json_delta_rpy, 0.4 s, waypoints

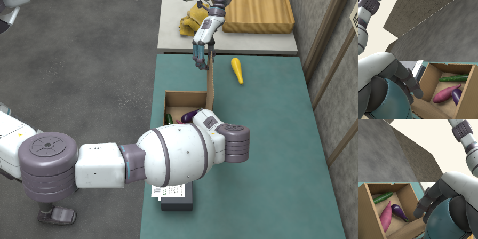R 839 -169 234, 17 34 -92, -57 80 19, 41, tips 21 27 154, 30 89 154, 6 88 154. L 840 154 237, 18 -35 -92, 55 81 -20, 40, tips 21 -28 153, 30 -88 155, 6 -88 154. Base. Camera 750 -792 1168, -1 58 -81, 100 2 0

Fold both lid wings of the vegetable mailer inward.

{"right": {"position": {"x": -8.7, "y": 5.2, "z": -1.1}, "rotation": {"roll": 3.3, "pitch": 3.2, "yaw": -14.5}, "thumb": {"thumb_x": 0.2, "thumb_y": 0.3, "thumb_z": -0.6}, "index": {"index_x": 0.0, "index_y": 0.1, "index_z": 0.0}, "middle": {"middle_x": -0.1, "middle_y": 0.6, "middle_z": 0.0}}, "left": {"position": {"x": -10.1, "y": -4.4, "z": 1.6}, "rotation": {"roll": -5.0, "pitch": 4.1, "yaw": 15.5}, "thumb": {"thumb_x": 0.3, "thumb_y": 0.5, "thumb_z": -0.2}, "middle": {"middle_x": 0.0, "middle_y": -1.0, "middle_z": 1.0}}}
